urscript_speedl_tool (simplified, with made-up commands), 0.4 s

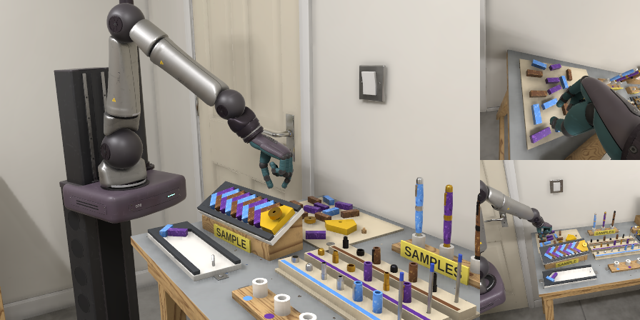R 82 350 1269, -1 100 0, 99 1 -15, 10, tips 15 29 125, 15 65 125, 7 43 74, -10 40 66, -21 39 59. Base. Camera 1295, -1 22 98, 100 4 0

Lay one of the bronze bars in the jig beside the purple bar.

speedl(in_tool([0.044, 0.063, 0.046, -0.01, 0.00, -0.73]), a=5)
rq_move(228)
set_thumb([0.000, 0.000, 0.000])
set_index([0.000, 0.000, 0.000])
set_middle([0.000, 0.000, 0.000])
set_ring([0.000, 0.000, 0.000])
set_little([0.000, 0.000, 0.000])
set_base([0.000, 0.000, 0.000])
